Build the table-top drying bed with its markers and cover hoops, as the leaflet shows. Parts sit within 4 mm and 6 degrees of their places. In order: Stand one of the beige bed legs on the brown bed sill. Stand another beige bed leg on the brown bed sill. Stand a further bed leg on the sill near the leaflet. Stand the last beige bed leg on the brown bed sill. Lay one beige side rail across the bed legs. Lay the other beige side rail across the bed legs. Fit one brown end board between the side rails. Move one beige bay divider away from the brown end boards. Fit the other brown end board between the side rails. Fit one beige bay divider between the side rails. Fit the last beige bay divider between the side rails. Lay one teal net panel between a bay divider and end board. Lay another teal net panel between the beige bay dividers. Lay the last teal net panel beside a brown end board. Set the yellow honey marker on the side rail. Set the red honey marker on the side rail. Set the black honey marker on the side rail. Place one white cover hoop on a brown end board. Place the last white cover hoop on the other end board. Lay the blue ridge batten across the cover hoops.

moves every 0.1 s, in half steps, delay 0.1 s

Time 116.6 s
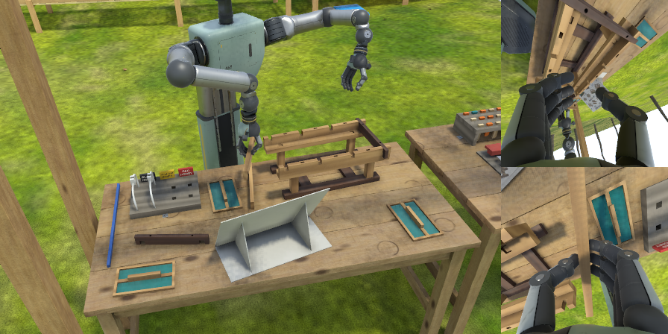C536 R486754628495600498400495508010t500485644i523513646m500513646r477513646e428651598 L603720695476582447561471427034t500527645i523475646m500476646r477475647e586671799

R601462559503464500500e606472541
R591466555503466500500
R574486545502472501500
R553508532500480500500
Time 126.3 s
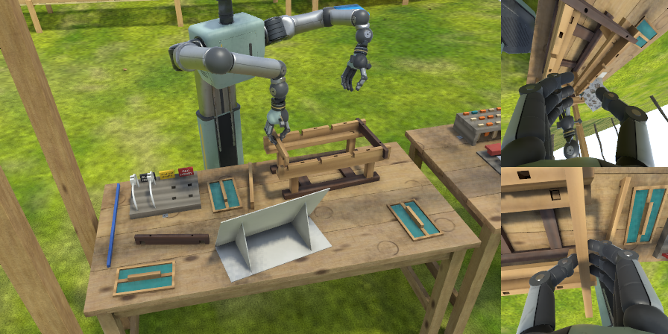C536 R513750643495600498403495478010t500484644i523512646m500512646r477512645e460645611 L603720695476582447561471427034t500527645i523475646m500476646r477475647e586671799

R442510432501548498500
R431530417501560498500
R426536411500564500500e413528463
R426538411500566500500e413528471
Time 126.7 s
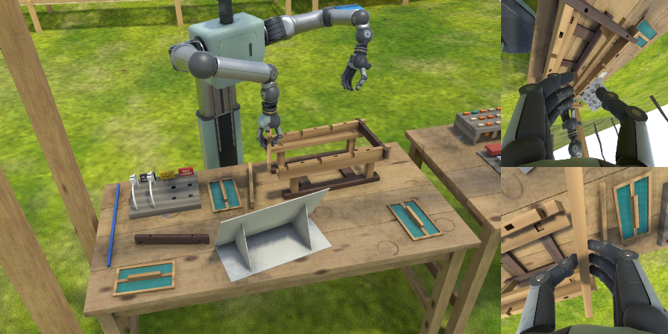C536 R503751630496600500401496511010t500484644i523512646m500512646r477512645e444648603 L602720695476582447561471427034t500527645i523475646m500476646r477475647e586671799

R426538411498566499500e410530475
R423538411500566500500e411532481
R424538410500566500500e416532487
R426542411500566500500e424534493
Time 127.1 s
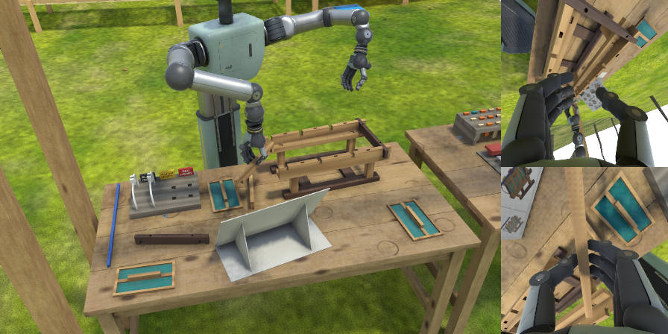C536 R487759610497600503418496557010t500484644i523512646m500512646r477512645e425654597 L603720695476582447561471427034t500527645i523475646m500476646r477475647e586671799

R428548415500562500500e433536497
R434562419502558501500t500526487m500485493r500486494e452540498
R444576431502550501500
R453592445499540502500
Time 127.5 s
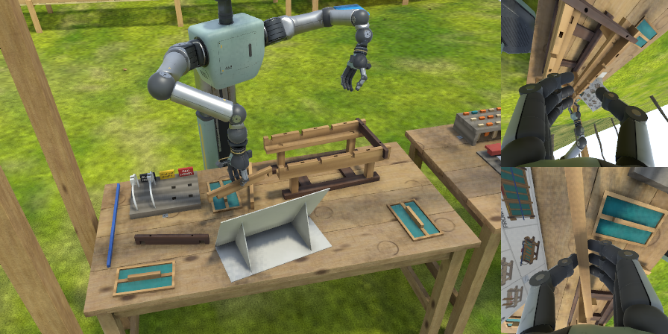C536 R472771591498600505453495588010t500484644i523512646m500512646r477512645e410662596 L602720695476582447561471427034t500527645i523475646m500476646r477475647e586671799

R466602461499530502500
R481594479500516500500
R490580490498508499500
R497554498498502499500
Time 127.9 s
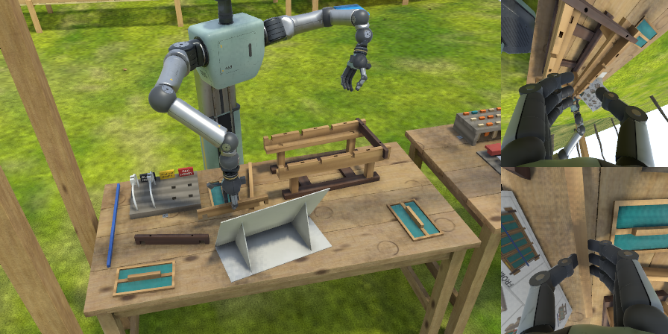C536 R464792582498600507475493597010t500484644i523512646m500512646r477512645e410675596 L602720695476582447561471427034t500527645i523475646m500476646r477475647e586671799

R499534502
R500514500
hold
hold
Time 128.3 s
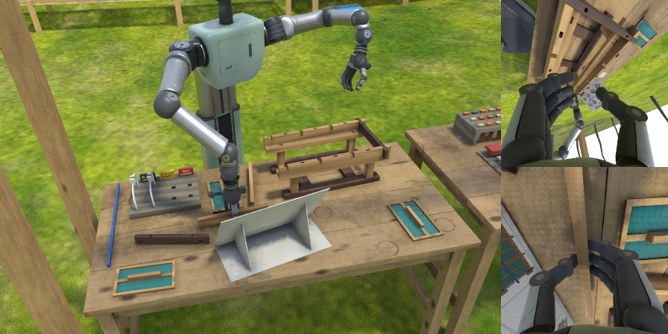C536 R464801581498600506476494597010t500484644i523512646m500512646r477512645e412680596 L602720695476582447561471427034t500527645i523475646m500476646r477475647e586671799

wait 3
R499498502
hold
hold
R497508500497500500500
R494518501494502501500
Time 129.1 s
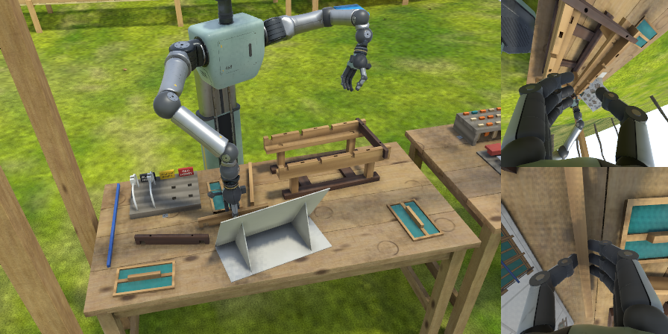C536 R464801581498600506476494597010t500484644i523512646m500512646r477512645e412680596 L602720695476582447561471427034t500527645i523475646m500476646r477475647e586671799

R494520501494502501500e509506501
R497514500
hold
hold
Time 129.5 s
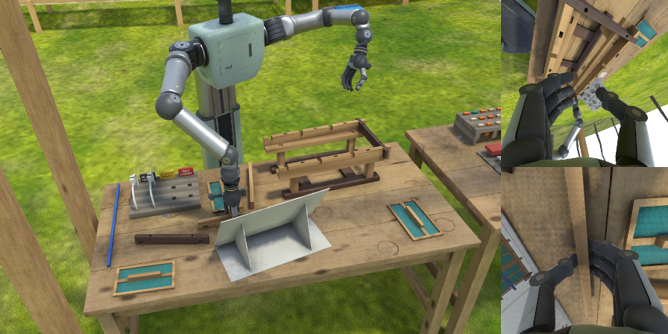C536 R464805581498600503477497597010t500484644i523512646m500512646r477512645e413681597 L602720695476582447561471427034t500527645i523475646m500476646r477475647e586671799

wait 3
Rt500514494i500491496m500492497r500493497
Rt500499500i500499500m500499500r500499500
Ri500501500m500501500r500501500
hold
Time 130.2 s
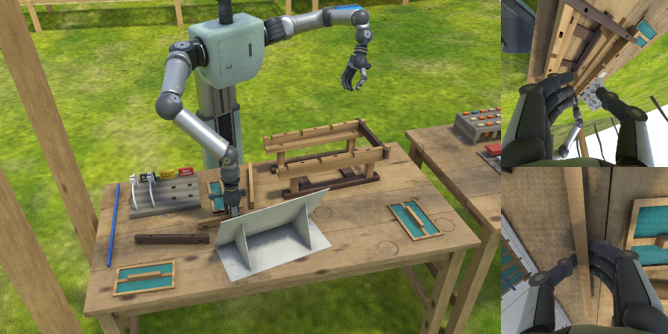C536 R464805581498600503477497597012t500482645i523512646m500512646r477513646e413681597 L602720695476582447561471427034t500527645i523475646m500476646r477475647e586671799

Rt500500499i500501500m500501500r500501500
Ri500501500m500501500r500501500
R499496502t500497500i500504500m500504500r500504500
R499484502t500497500r500503500
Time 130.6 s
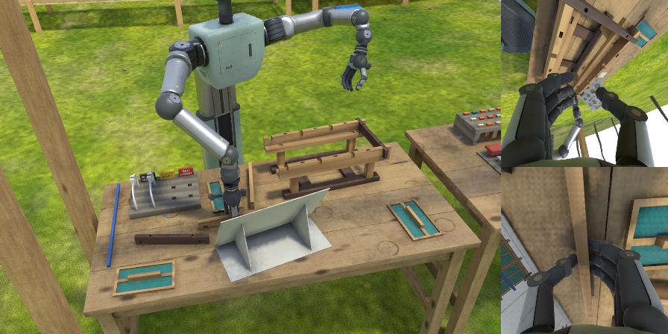C536 R464805581498600503477497597015t500481644i523514646m500514646r477514646e413681597 L602720695476582447561471427034t500527645i523475646m500476646r477475647e586671799

R497470500t500499500i500500499m500501500r500500499
R497452500t500497500i500505500m500504500r500504500
R494442501t500494500i500508500m500508500r500508501
R482448495500502500500
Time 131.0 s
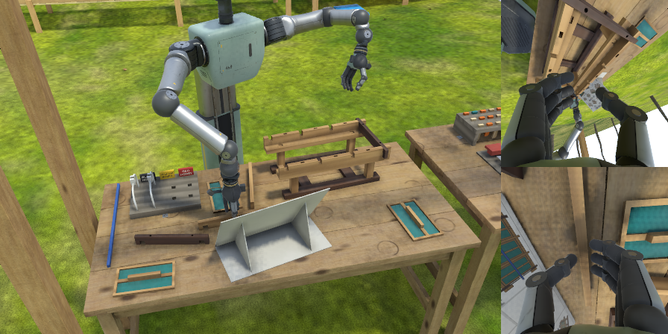C536 R464797581498600503477497597022t500479645i523518646m500518646r477518645e411678596 L602720695476582447561471427034t500527645i523475646m500476646r477475647e586671799

R462462485500504500500
R434480473500508500500
R410494461498512499500r500502500
R398502457498514499500r500501500
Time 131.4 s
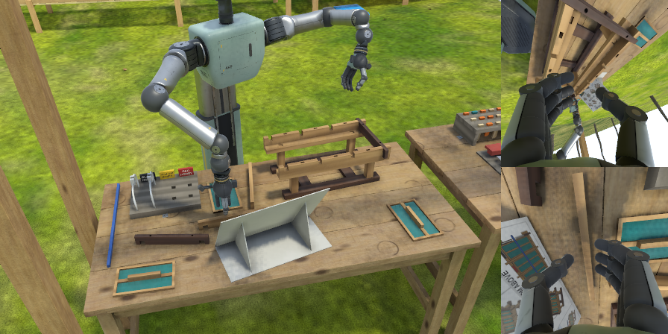C536 R454790577498600502481497598033t500474645i523524646m500525646r477524646e402673597 L603720695476582447561471427034t500527645i523475646m500476646r477475647e586671799

R391502453498514499500i500501500
R391502453498514499500
R389502453497514498500
R392502456497514498500
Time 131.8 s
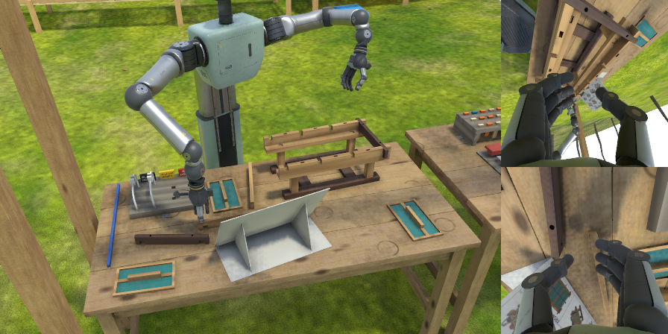C536 R431791566499600501492499600033t500474645i523525646m500525646r477525646e386673601 L602720695476582447561471427034t500527645i523475646m500476646r477475647e586671799

R393502454498514499500
R406502460498512499500
R423502467498510499500
R446500476498508499500
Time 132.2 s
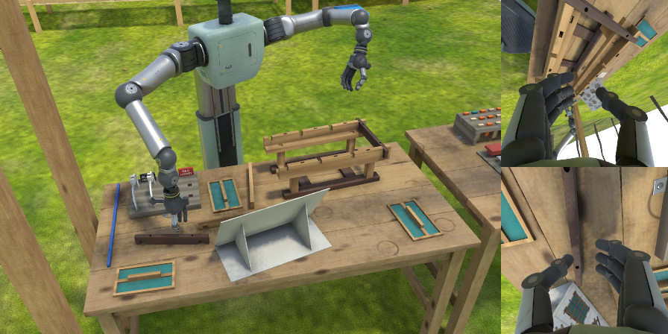C536 R409792557501600500502500600033t500474645i523525646m500525646r477525646e376674606 L602720695476582447561471427034t500527645i523475646m500476646r477475647e586671799

R466498486
R483498496
hold
R499498502
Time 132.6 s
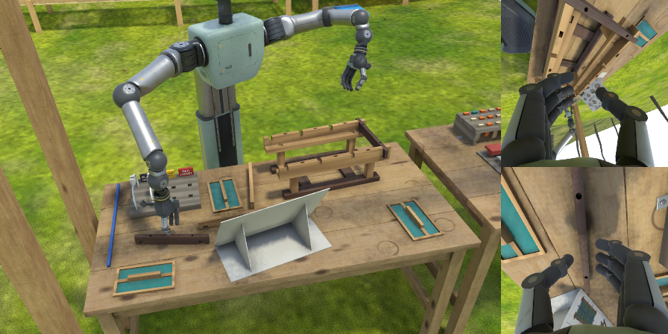C536 R402792554501600500504500600033t500474645i523525646m500525646r477525646e374674607 L602720695476582447561471427034t500527645i523475646m500476646r477475647e586671799

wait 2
R498516499499500502500
R498534499
R498546499
R498546499t500501500i500499500m500499500r500499500
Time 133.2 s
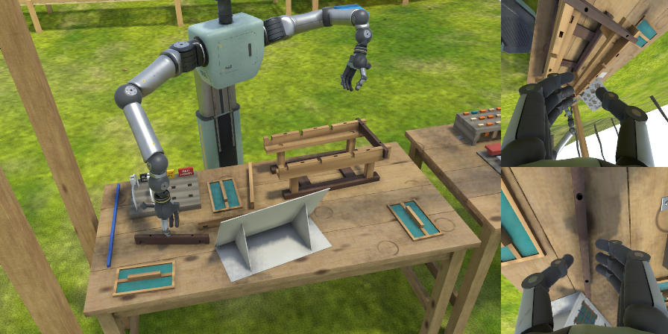C536 R402795554500600499504501600033t500474645i523525646m500525646r477525646e376676606 L602720695476582447561471427034t500527645i523475646m500476646r477475647e586671799

R499538502500500500500t500504500i500496500m500496500r500495500
R499526502
R499512502t500504500i500496500m500496500r500495500
Rt500504500i500496500m500496500r500495500
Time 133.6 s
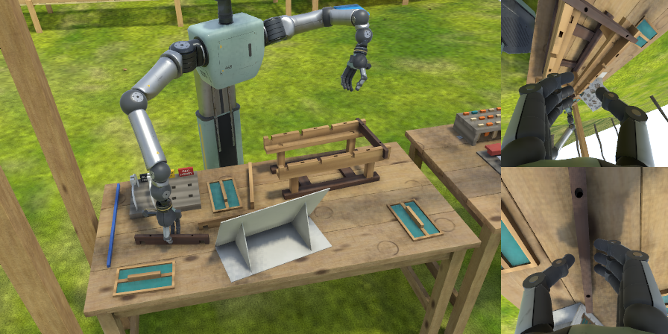C536 R402804554500600500504500600028t500476645i523522646m500522646r477521646e380681605 L602720695476582447561471427034t500527645i523475646m500476646r477475647e586671799

Rt500504500i500496500m500496500r500495500
Rt500504500i500496500m500496500r500495500
Rt500504500i500496500m500496500r500495500
Rt500504500i500496500m500496500r500495500
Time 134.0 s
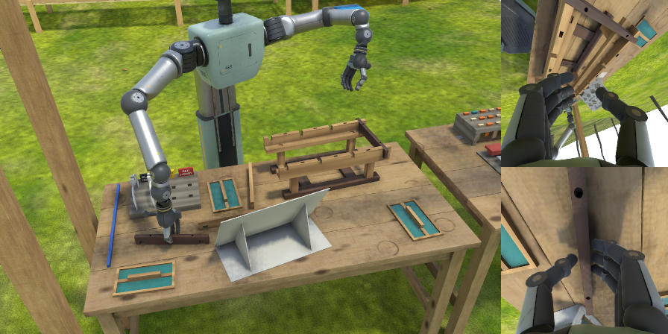C536 R402805554500600499504501600020t500480644i523518646m500518646r477516647e380681605 L602720695476582447561471427034t500527645i523475646m500476646r477475647e586671799

Rt500504500i500496500m500496500r500501500
Rt500499501i500496501m500496501
Rt500499500i500496500m500499500
Rt500506498i500498499m500498499r500495499
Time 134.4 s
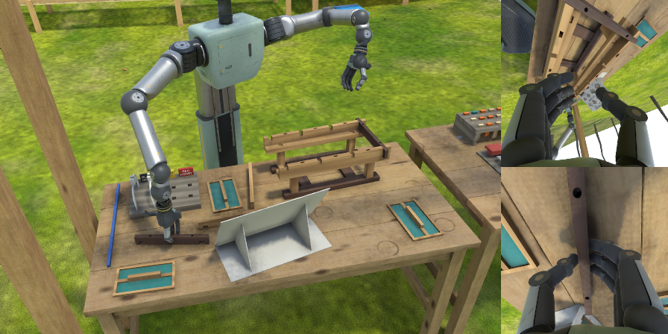C536 R402804554500600499504501600014t500483645i523515647m500514647r477515647e380681605 L602720695476582447561471427034t500527645i523475646m500476646r477475647e586671799

Rt500518492i500493496m500492496r500489496
Rt500528485i500488494m500487494r500483494
R499496502t500529484i500485493m500485493r500484493
R500484503
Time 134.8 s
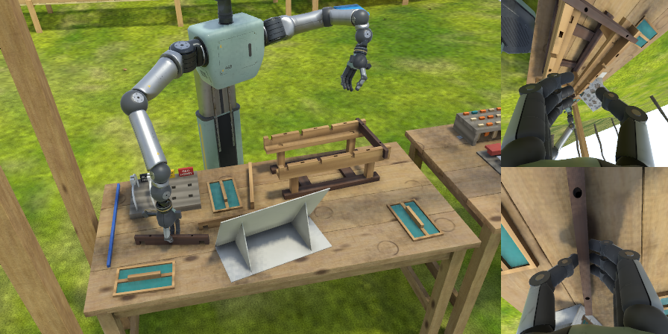C536 R402805554500600499504501600010t500485644i523513646m500513646r477513646e380681605 L602720695476582447561471427034t500527645i523475646m500476646r477475647e586671799

R500468503t500527485r500484493
R504452505500498500500
R512444514500494500500
R539446532502482501500
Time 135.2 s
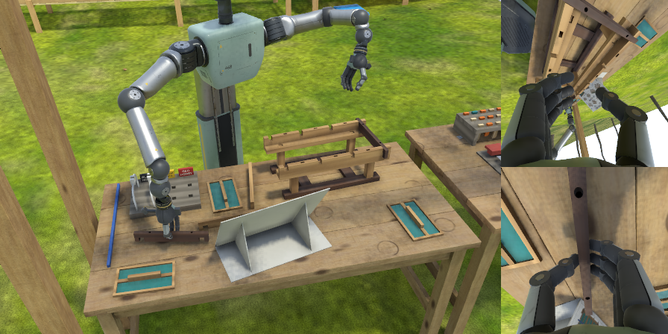C536 R403799554500600499503501600010t500486644i523513646m500513646r477513646e377678606 L602720695476582447561471427034t500527645i523475646m500476646r477475647e586671799

R564454552500470503500
R580456566499462502500
R584458572500458500500
R589458575502456501500
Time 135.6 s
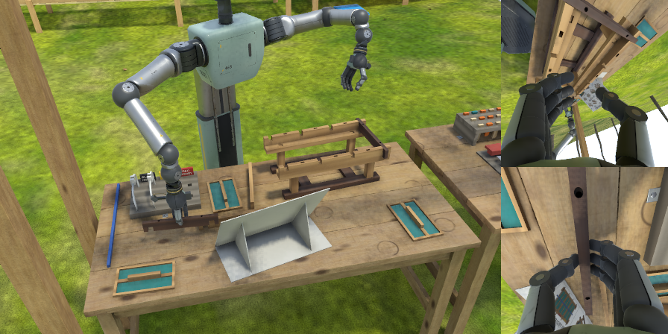C536 R415788564499600499484501599010t500486644i523513646m500513646r477513646e373673608 L602720695476582447561471427034t500527645i523475646m500476646r477475647e586671799

R591458576502456501500e530478482
R589458572502458501500
R589458572502458501500
R587458574502456501500
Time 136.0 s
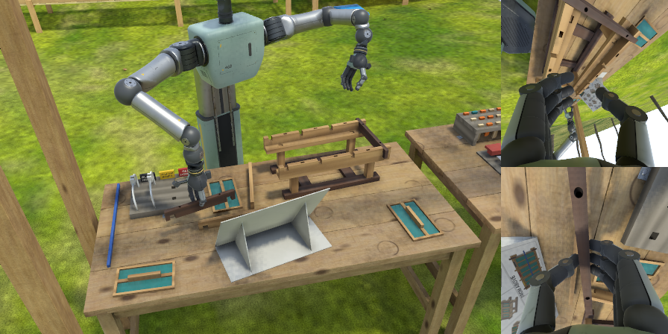C536 R435780580498600499453500588010t500486644i523513646m500513646r477513646e378669605 L602720695476582447561471427034t500527645i523475646m500476646r477475647e586671799

R589458575502456501500
R589460572502458501500e577478474
R589458572502458501500e586470475
R587458574502456501500
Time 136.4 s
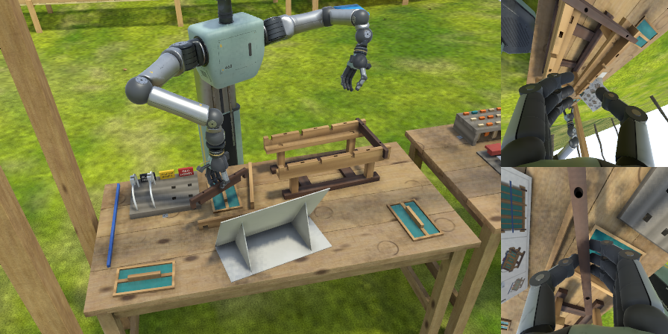C536 R454771595498600499427499568010t500486644i523513646m500513646r477513646e391665600 L602720695476582447561471427034t500527645i523475646m500476646r477475647e586671799

R589458575502456501500
R587460574502456501500
R587458574502458501500e609466498
R589458572502458501500e620448511
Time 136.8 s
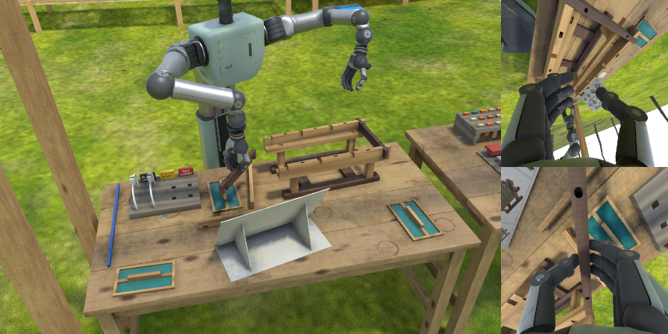C536 R474762611497600499409498540010t500486644i523513646m500513646r477513646e412660596 L603720695476582447561471427034t500527645i523475646m500476646r477475647e586671799

R589456572502456501500t500526486i500484493m500485493e615448520
R589456572502456501500e611462527
R587458574502458501500e608456537
R582460568503460500500e600446549
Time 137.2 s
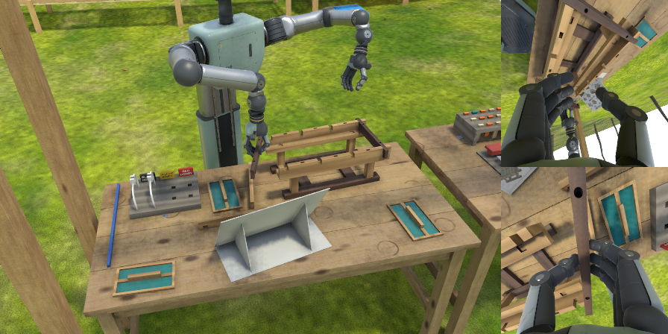C536 R494753627496600498400496509010t500486644i523513646m500513646r477513646e437650600 L603720695476582447561471427034t500527645i523475646m500476646r477475647e586671799

R574468562503462500500
R558488550502470501500
R541510536502480501500
R521522519501488498500
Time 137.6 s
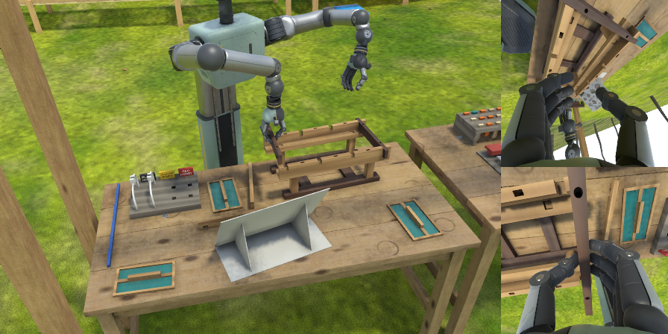C536 R511747641495600498402495481010t500486644i523513646m500513646r477513646e456642609 L603720695476582447561471427034t500527645i523475646m500476646r477475647e586671799

R505524506
R497514500
hold
hold
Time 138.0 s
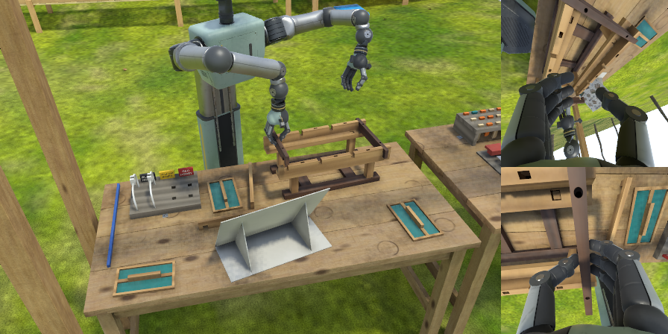C536 R514752643496600498403495476010t500486644i523513646m500513646r477513646e461645611 L603720695476582447561471427034t500527645i523475646m500476646r477475647e586671799

hold
hold
hold
hold
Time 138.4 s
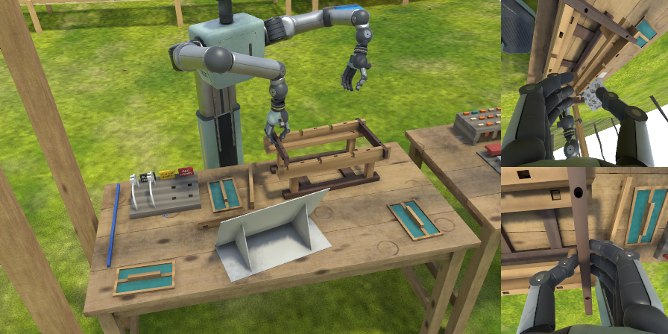C536 R514752643496600498403496476010t500486644i523513646m500513646r477513646e461645611 L603720695476582447561471427034t500527645i523475646m500476646r477475647e586671799

hold
hold
R496498499
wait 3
R496508502
R498518503503498500500
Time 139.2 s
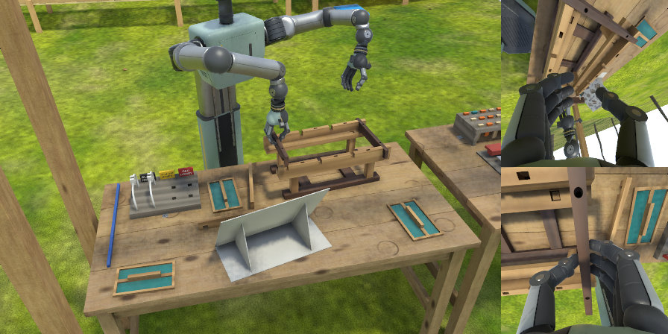C536 R514752643496600498403496476010t500486644i523513646m500513646r477513646e460645611 L603720695476582447561471427034t500527645i523475646m500476646r477475647e586671799

R498522503
R499518502
R499510502
R498504499
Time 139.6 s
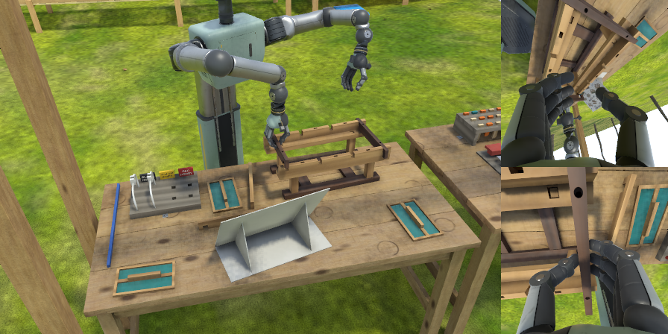C536 R514757644496600500403496475010t500486644i523513646m500513646r477513646e461649610 L603720695476582447561471427034t500527645i523475646m500476646r477475647e586671799

R500500500
R499500502
R499502504
R498502503
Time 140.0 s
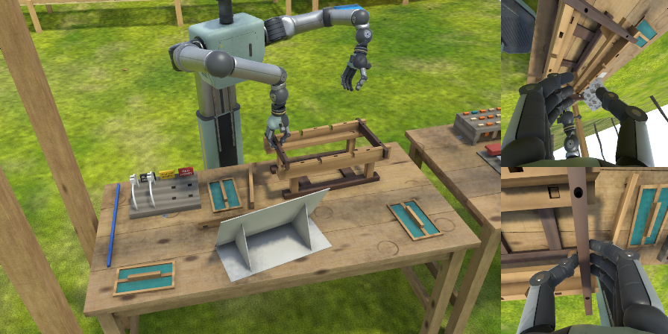C536 R514757644496600500403496475010t500486644i523513646m500513646r477513646e462649610 L603720695476582447561471427034t500527645i523475646m500476646r477475647e586671799

R495500504
R493500503
R493500500
R494502498
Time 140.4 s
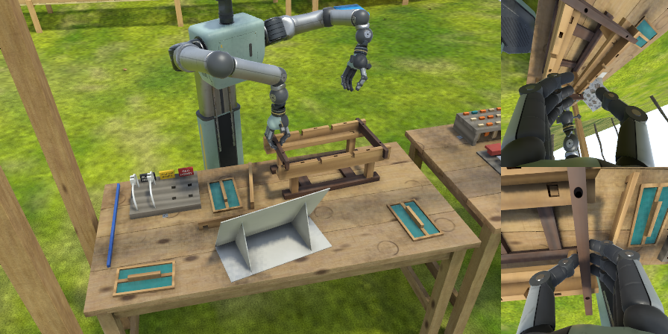C536 R514758644496600500403496475010t500486644i523513646m500513646r477513646e462650610 L603720695476582447561471427034t500527645i523475646m500476646r477475647e586671799

R497502498
R500504500
Rt500525487m500484493r500483493
hold
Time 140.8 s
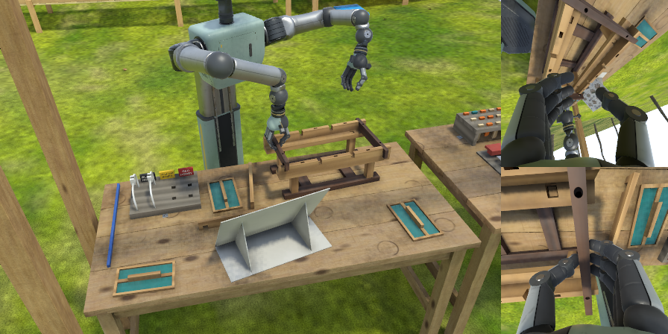C536 R514759644496600500403496475010t500486644i523513646m500513646r477513646e462650610 L603720695476582447561471427034t500527645i523475646m500476646r477475647e586671799

hold
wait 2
R497504500
R497510500
R499514502
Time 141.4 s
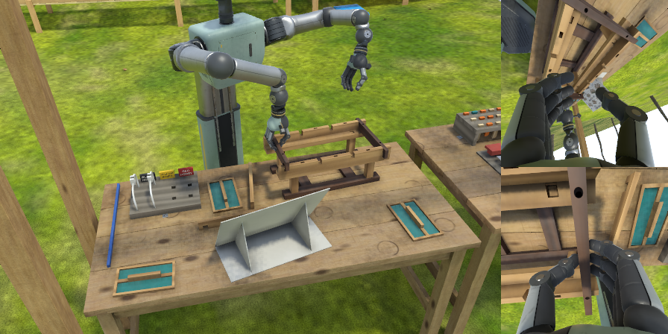C536 R514760644496600500403496475010t500485644i523513646m500513646r477513646e462651610 L603720695476582447561471427034t500527645i523475646m500476646r477475647e586671799

R500512500
R502508501
hold
R498500503
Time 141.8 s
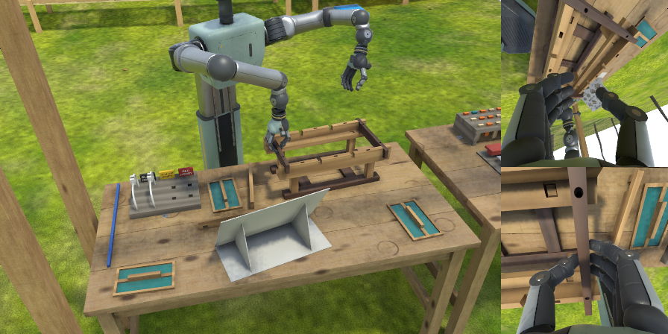C536 R514763644496600500403496475010t500485644i523513646m500513646r477513646e463653610 L603720695476582447561471427034t500527645i523475646m500476646r477475647e586671799

R495500504
R492500501
R490502498
hold
